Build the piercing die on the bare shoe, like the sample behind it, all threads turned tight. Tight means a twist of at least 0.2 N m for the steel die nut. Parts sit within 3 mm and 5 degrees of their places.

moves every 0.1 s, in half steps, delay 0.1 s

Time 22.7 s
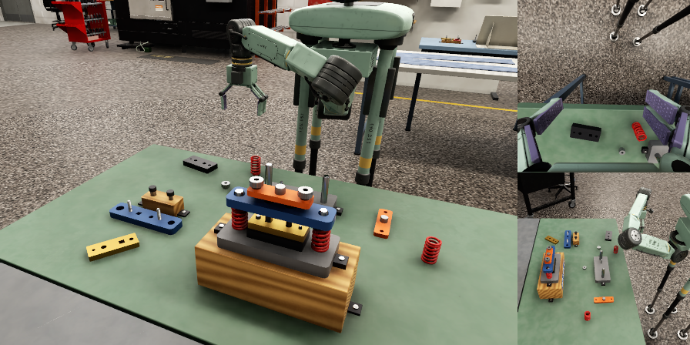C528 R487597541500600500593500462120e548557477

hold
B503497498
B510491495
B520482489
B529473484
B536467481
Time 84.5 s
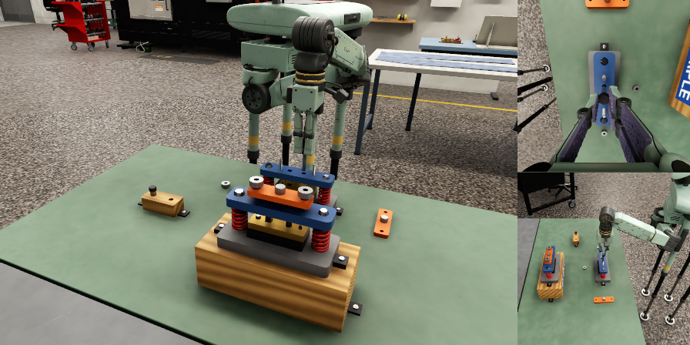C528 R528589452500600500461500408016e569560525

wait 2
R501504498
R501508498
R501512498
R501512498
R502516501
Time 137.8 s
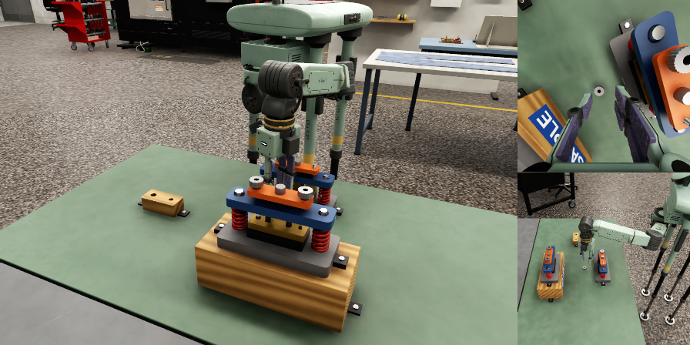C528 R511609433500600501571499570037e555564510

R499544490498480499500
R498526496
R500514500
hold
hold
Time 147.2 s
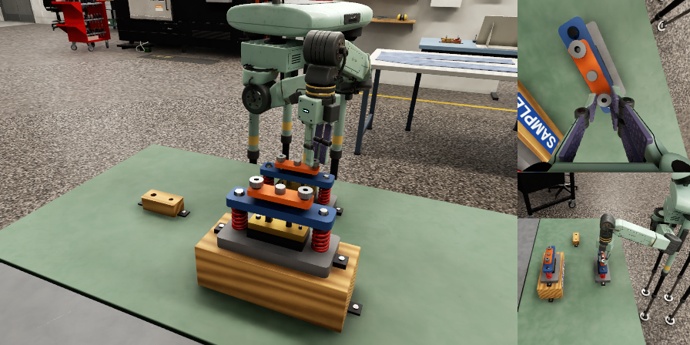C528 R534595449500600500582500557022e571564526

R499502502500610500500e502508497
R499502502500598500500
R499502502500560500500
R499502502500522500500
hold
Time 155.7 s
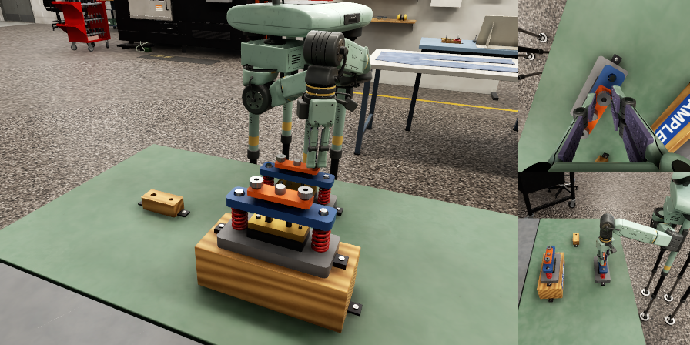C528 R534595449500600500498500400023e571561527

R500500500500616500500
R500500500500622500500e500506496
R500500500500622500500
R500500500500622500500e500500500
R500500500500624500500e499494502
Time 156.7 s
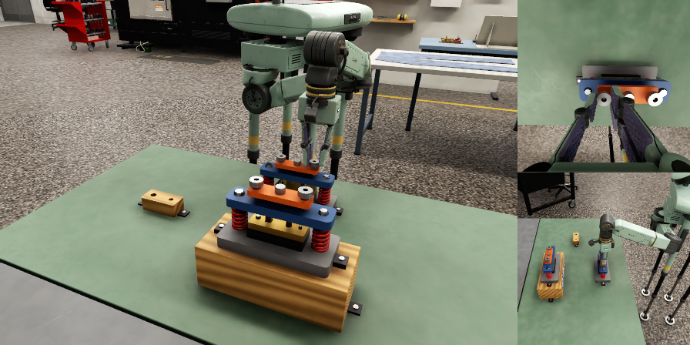C528 R534595449500600500412500548022e571563526

R497500501500620500500e501496503
R497500501500622500500
R497500501500622500500e499498502
R497500501500622500500
R497500501500622500500e502502501
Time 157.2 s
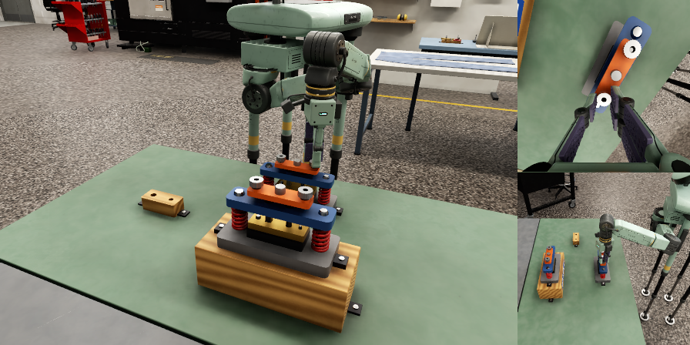C528 R534595449500600500505500600022e571563526

R497500501500624500500e501494503
R499500502500624500500
R499500502500624500500e502504501
R499500502500620500500e499496502
R499500502500614500500
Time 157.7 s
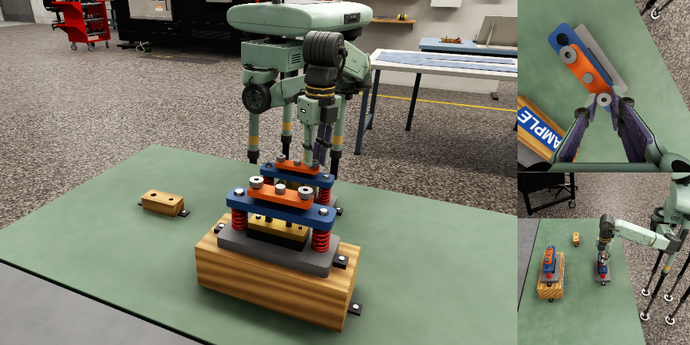C528 R534595449500600500592500540022e571564526

R499500502502598501500
R499500502502558501500
R499500502500520500500
R499500502500504500500
hold
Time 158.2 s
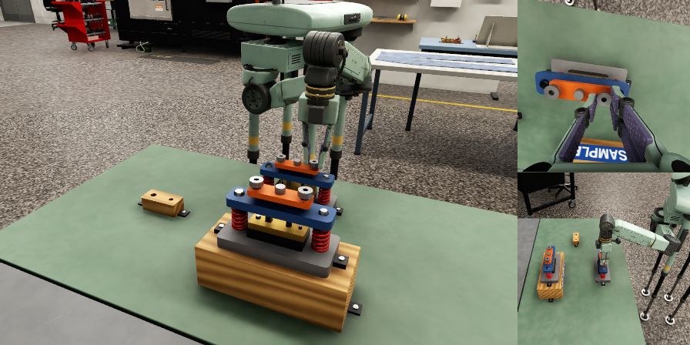C528 R534595449500600500596500472022e571565525

hold
R500500500500458500510
R500498500500418500505e497476510
R500496500500392500500
R500496500500382500500
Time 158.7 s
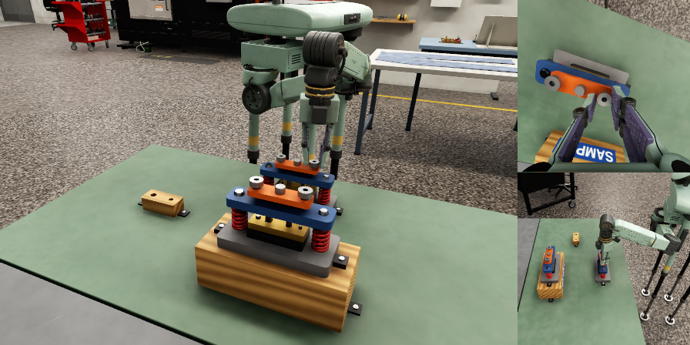C528 R534595449500600500600500500028e571563526

R500498500499378502500
R500498500499380502500e500492504
R502500501500378500500e500498500
R501500498500378500500e498498499
R500500500500378500500e500502500
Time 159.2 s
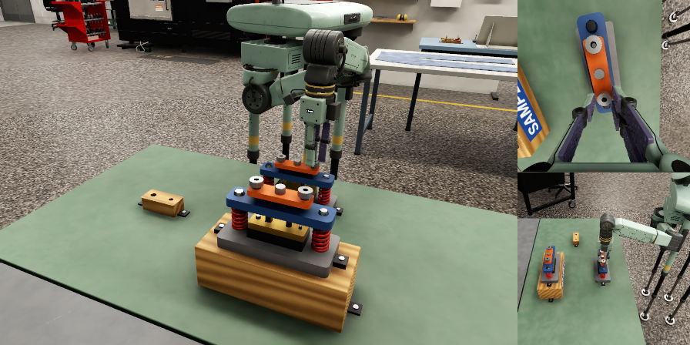C528 R534595449500600500546500589027e570559528

R502500501500380500500e501504498
R502500501500378500500e500500500
R500500500500380500500e499498502
R500500500500378500500e500500500
R500500500500378500500e501502498
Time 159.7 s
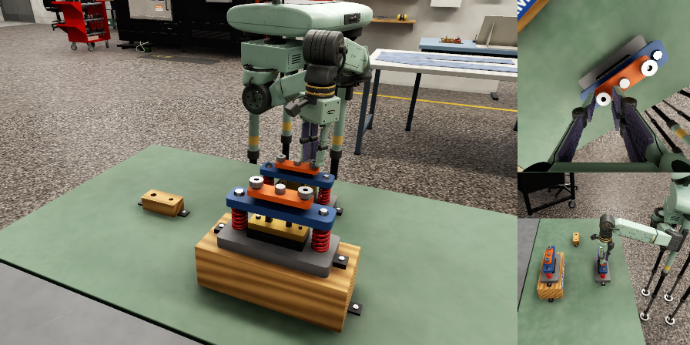C528 R534595449500600500440500580027e570559528

R500500500500378500500e501504498
R500500500500378500500e500500500
R500500500500380500500e501498503
R500500500500378500500e501498503
R500500500500378500500e500502500
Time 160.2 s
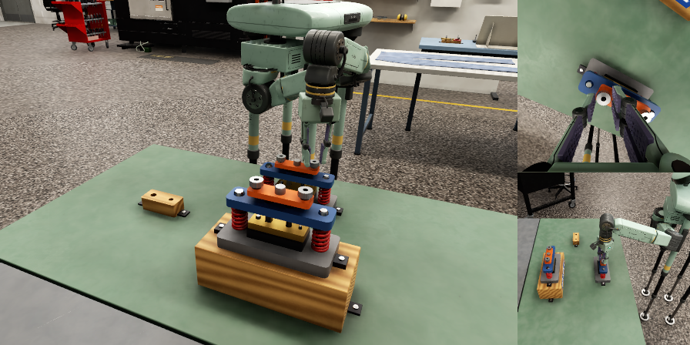C528 R534595449500600500402500482027e570559528

R500500500500380500500e502502501
R500500500500380500500e502502501
R500500500500380500500e502502501
R500502500500388500500e500500500
R500504500500410500486
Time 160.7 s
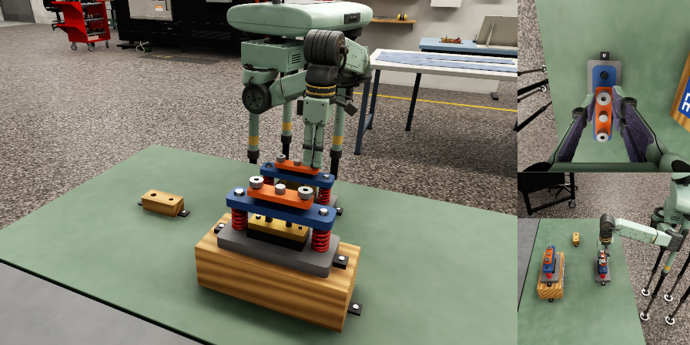C528 R534595449500600500473500404027e570559528

R500504500500480500500
R500502500500556500500
R500502500500602500500
R500502500500616500500
R500502500500620500500
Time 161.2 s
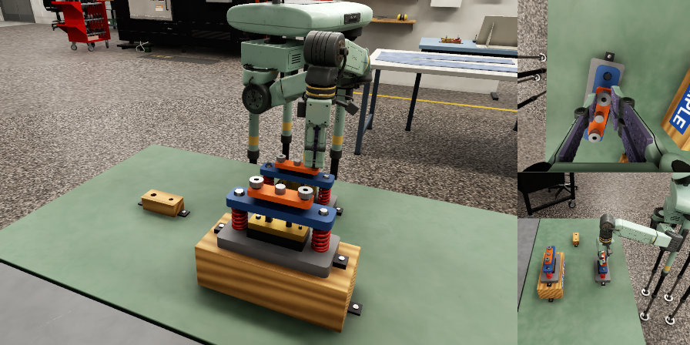C528 R534595449500600500470500405022e571561527

R500502500500622500500e501504498
R500502500500622500500
R500502500500624500500e499498502
R500502500500620500500e499496502
R500502500500620500500
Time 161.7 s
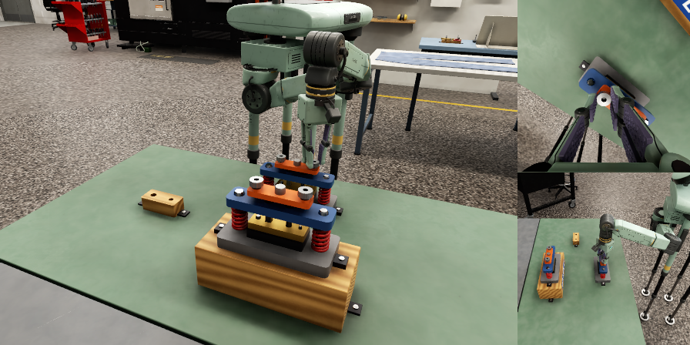C528 R534595449500600500401500485022e571563526

R498500499500620500500e500500500
R498500499500622500500e499496502
R498500499500622500500
R498500499500624500500e500500500
R498500499500622500500e501498503
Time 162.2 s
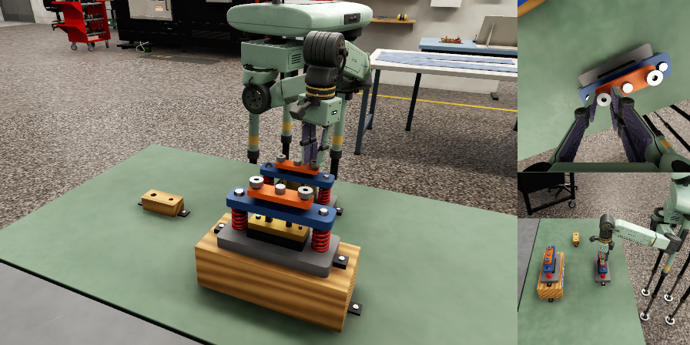C528 R534595449500600500443500582022e571564526

R497500501500622500500e500500500
R498500499500622500500e499496502
R497500501500624500500
R497500501500622500500e500502500
R497500501500622500500e501496503
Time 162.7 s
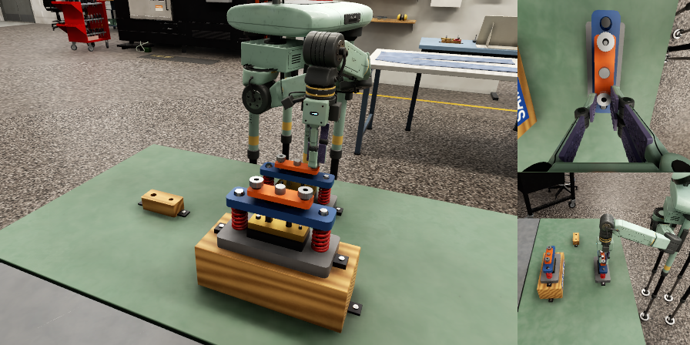C528 R534595449500600500548500588022e571564526

R499500502500622500500
R499500502500620500500
R499500502500612500500e502512497
R499500502500598500500e498490503
R499500502500558500500
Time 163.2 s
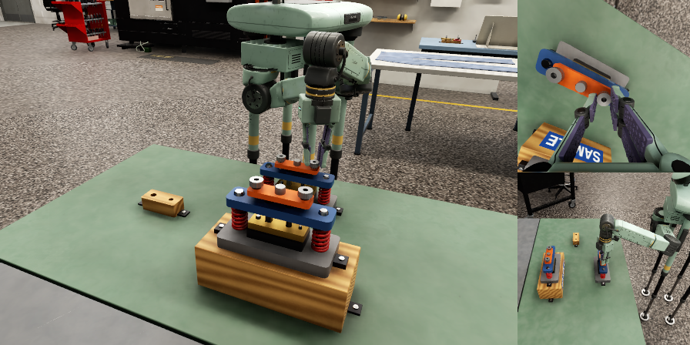C528 R534596449500600500600500498022e572566525

R500500500500522500500
hold
hold
R497500501500460500510
R498500499500418500505e497478510
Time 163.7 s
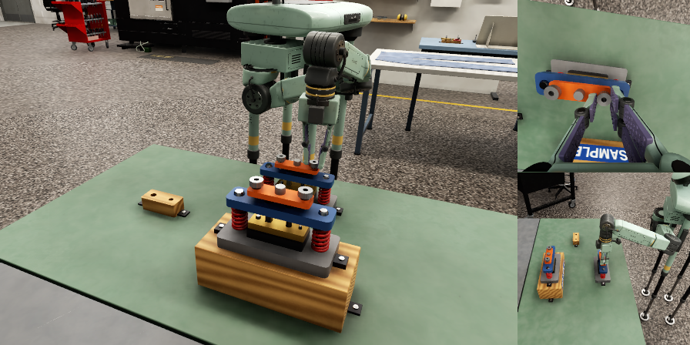C528 R534596449500600500596500472022e571564526

R500496500500392500500
R502492501500384500500
R502494501500380500500e497486505
R500498500500378500500e500500500
R501500498500380500500e499502497
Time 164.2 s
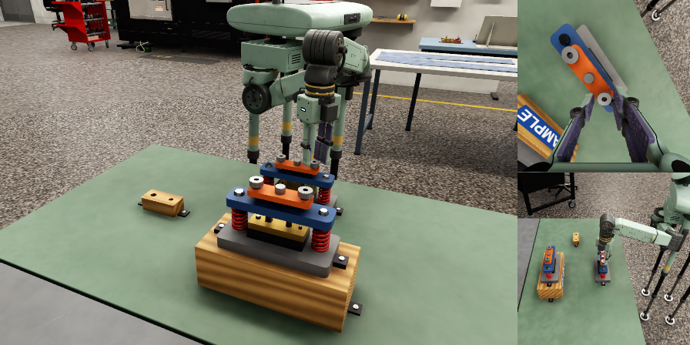C528 R534595449500600500580500561030e570559528

R501502498500378500500e500500500
R500500500499378502500e502500501
R500500500499376502500e502502501
R502500501500378500500e500502500
R502500501500378500500e500500500
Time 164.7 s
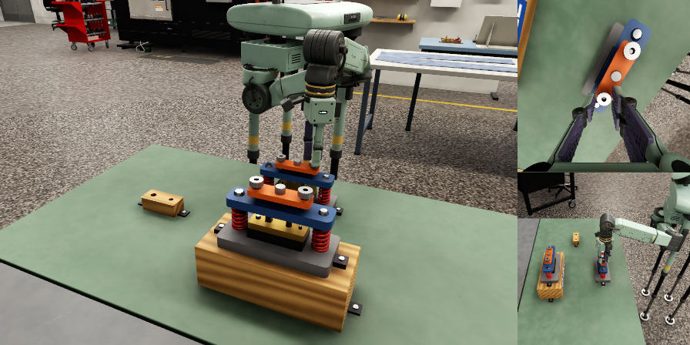C528 R534595449500600500481500598027e570559528

R500500500500380500500e500498500
R500500500500378500500e500500500
R500500500500380500500e499502497
R500500500500378500500e498498499
R500500500500380500500e499498502
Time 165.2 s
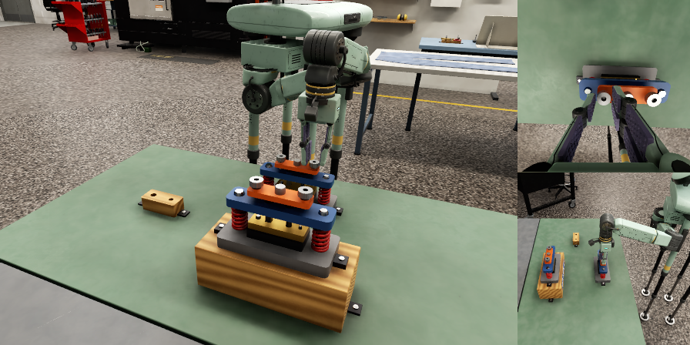C528 R534595449500600500403500526027e570559528

R499500502500380500500e500500500
R500500500500380500500e501504498
R500500500500380500500e502500501
R500504500500386500500e501498503
R499506502500408500486e502504501
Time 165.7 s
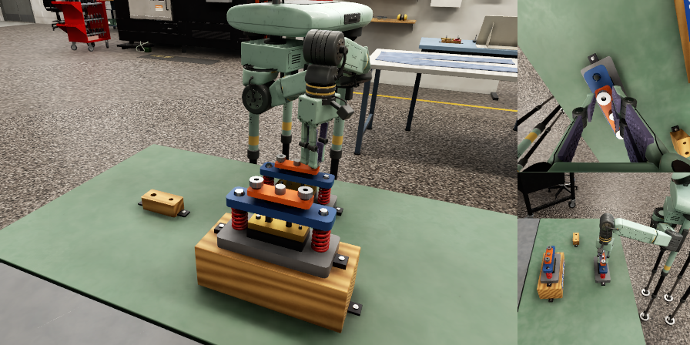C528 R534595449500600500433500426027e570559528

R500506500500482500500
R500502500500556500500
R500502500500600500500
R500502500500616500500
R501502498500622500500e502506497
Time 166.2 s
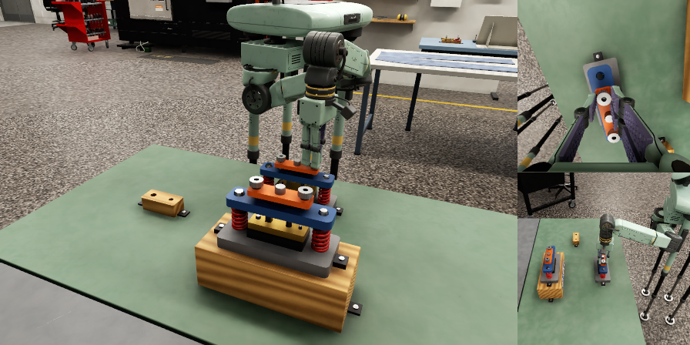C528 R534595449500600500432500426022e571562527

R501502498500622500500
R501502498500624500500e500502500
R499502497500620500500e497496501
R498502499500622500500
R498502499500620500500e499494502
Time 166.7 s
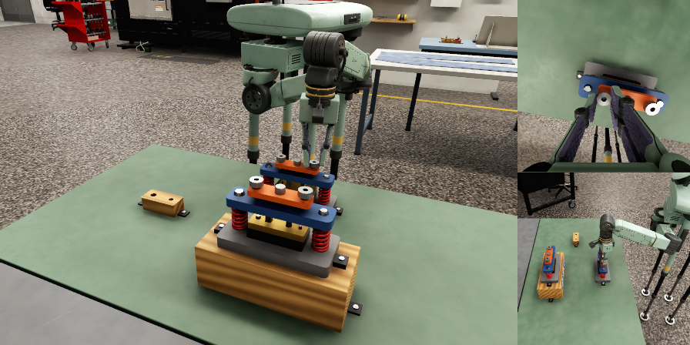C528 R534596449500600500404500529022e571563526

R498502499500622500500
R498502499500624500500e500506496
R498502499500620500500e499494502
R497502501500620500500
R497502501500622500500e500508496
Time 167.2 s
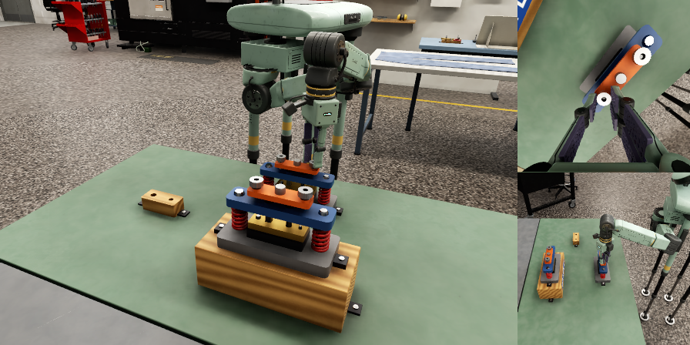C528 R534596449500600500483500599022e571563526

R497502501500624500500e499496502
R497502501500622500500
R497502501500624500500e501504498
R497502501500624500500e501496503
R499502502500618500500
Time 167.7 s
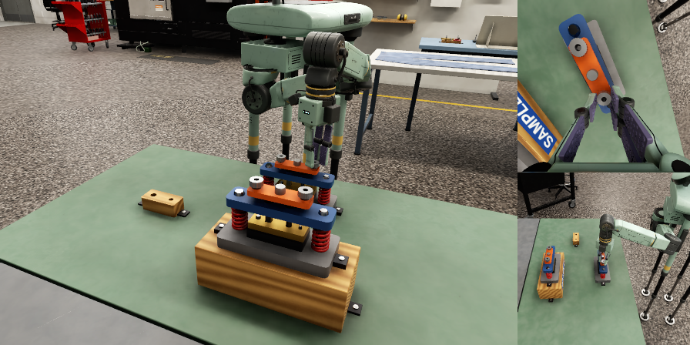C528 R534596449500600500582500558022e571564526

R499502502500612500500
R499502502500596500500
R499502502500560500500
hold
hold
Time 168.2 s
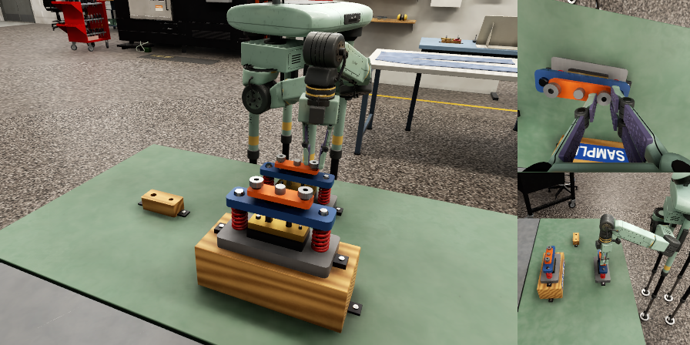C528 R534596449500600500596500473022e572567525

hold
R499500502500468500510
R499500502500432500505
R499496502500406500500e497474510
R499492502502396501500
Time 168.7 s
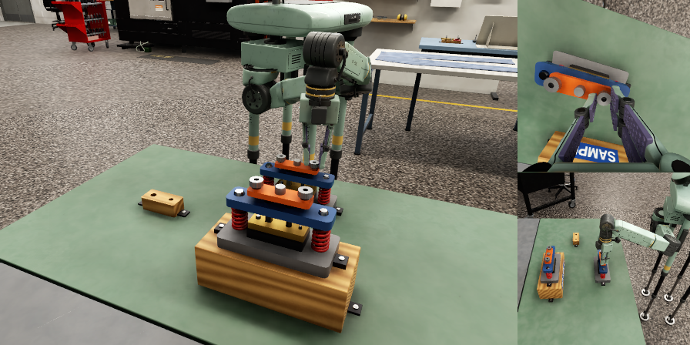C528 R534596449500600499600500495022e572565525

R499492502502390501500
R500496500500390500500
R501500498500390500500
R501500498500392500500e498490503
R502500501500392500500e500500500
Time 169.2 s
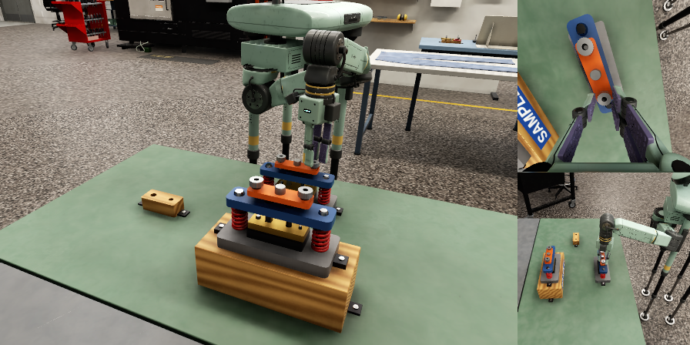C528 R533595449500600500559500580027e570559528

R502502501500396500500e501504498
R500508500500422500500
R500516500500454500486
R500514500500486500500
R500506500500514500500
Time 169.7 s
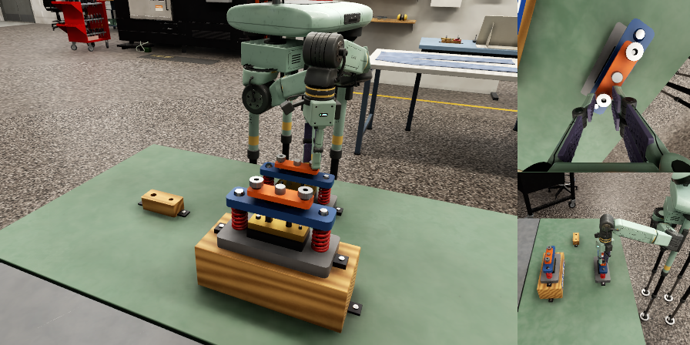C528 R534596449500600500487500599025e570559528

R500502500500546500500
R500502500500570500500
R500502500500580500500
R500502500500578500500
R500502500500560500500
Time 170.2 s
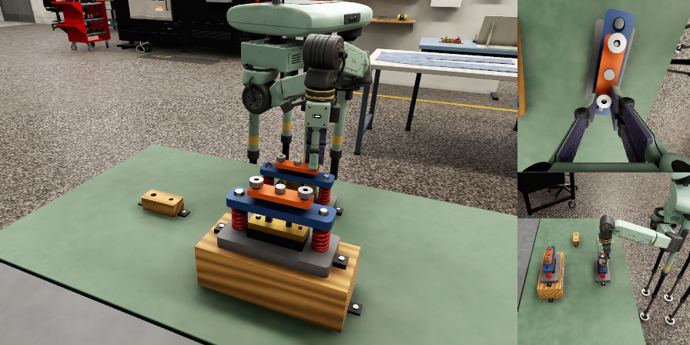C528 R534597449500600500528500596022e571562527

R500502500500540500500
R500502500500524500500
R500502500500514500500
hold
hold
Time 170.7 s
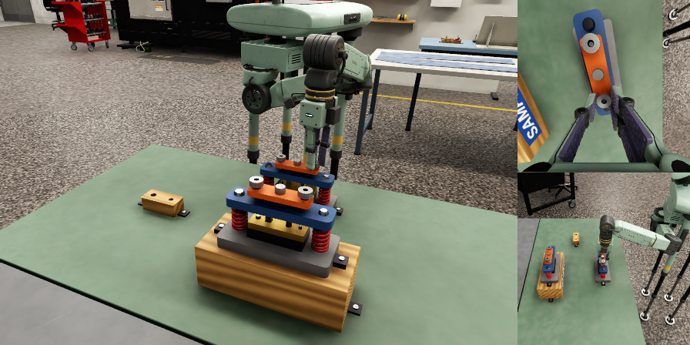C528 R534597449500600500558500581022e572564526

R500502500500532500500
R500502500500560500500e500498500
R500502500500572500500e498488503
R500502500500570500500
R500502500500556500500
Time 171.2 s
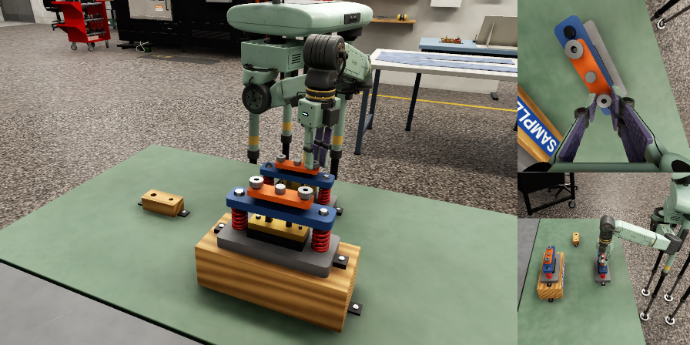C528 R534597449500600500582501557022e572563527

R498502499500540500500
R498502499500524500500
R500502500500514500500
hold
R500502500500504500500
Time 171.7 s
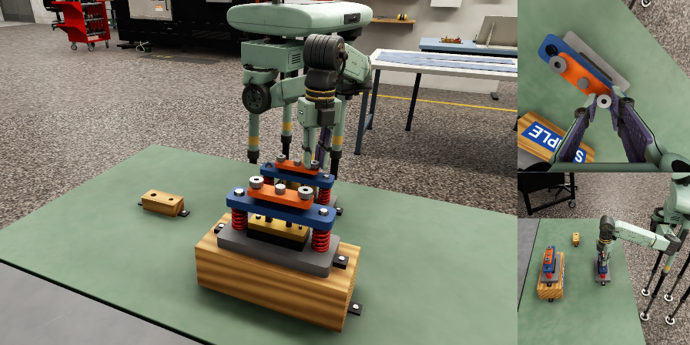C528 R534597449500600500596500529022e572565526

hold
hold
R500502500500502500510
R500502500500502500506
hold
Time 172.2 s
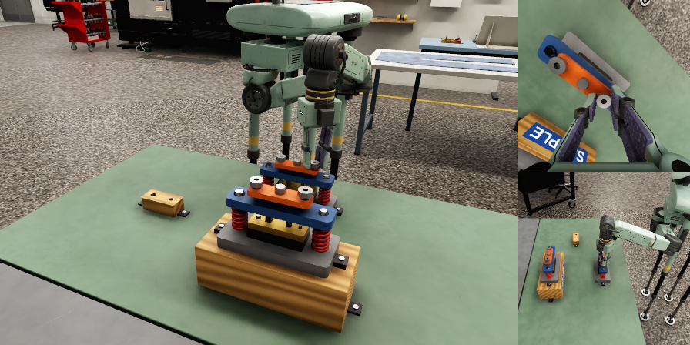C528 R534597449500600500596500528025e572565526

hold
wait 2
R500486500
R500474500500500500503
R497468501500496500500
R496470502500488500500
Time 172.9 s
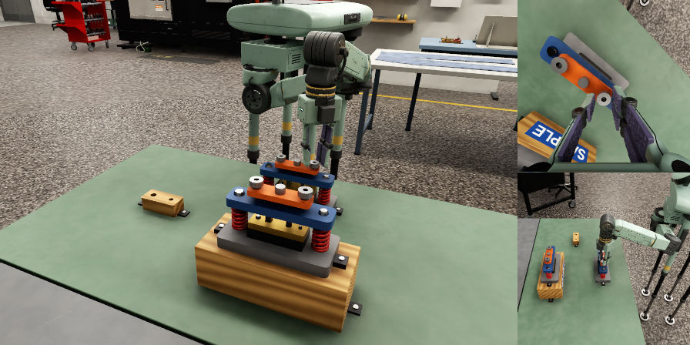C528 R534594449500600500596500528028e571564526

R491480504500472500500
R487492506500456500500
R482500508500436500500
R476502509500418500500
R471500513500402500500e496492500
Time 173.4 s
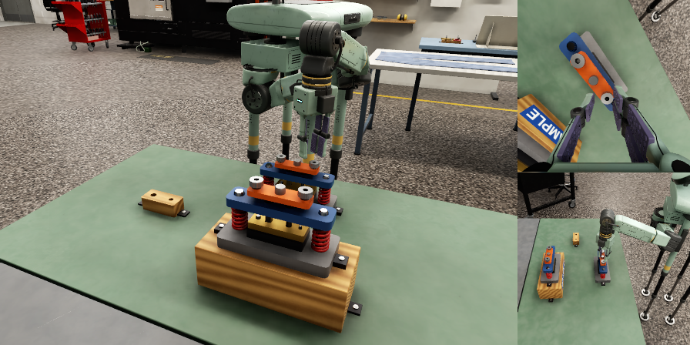C528 R531590450500600499582501557031e570560526

R469500514500396500500e498500496
R467500513500392500500e496500495
R469500514500390500500e496500495
R469500514502392501500e495502493
R470500512501394503500e497502494
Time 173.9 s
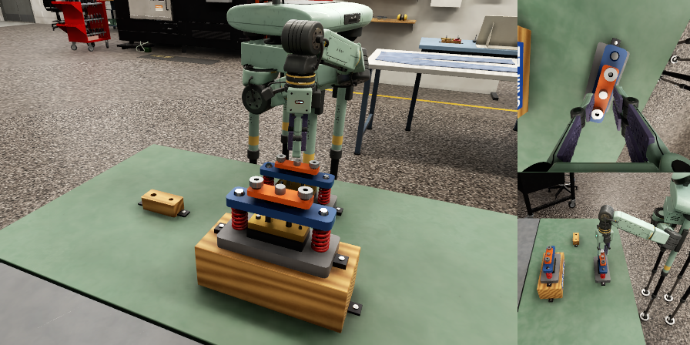C528 R523590454501600500501500600031e569558526

R471500513499400502500e498500496
R475500511500414500500e496500495
R482500508500432500500e496498495
R485504505500450500500
R491516504500472500500
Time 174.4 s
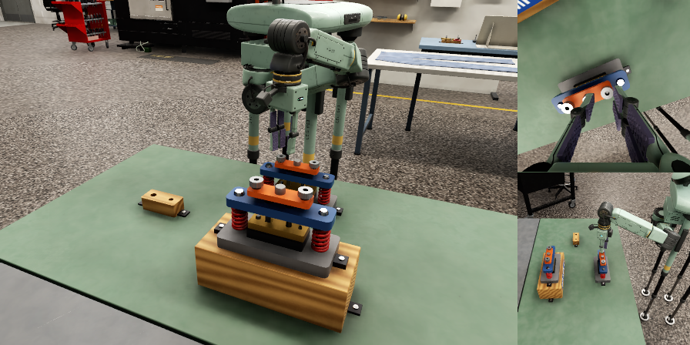C528 R516590457500600500427500569031e568558525

R496528502500488500500
R500532500
R500526500
R500514500
R500506500
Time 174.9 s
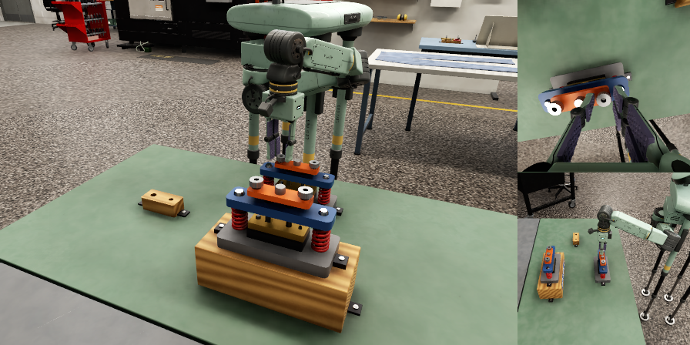C528 R514596457500600500419500558031e569560525

hold
hold
R500500500500508500482
R500500500500520500500
R500500500500536500500
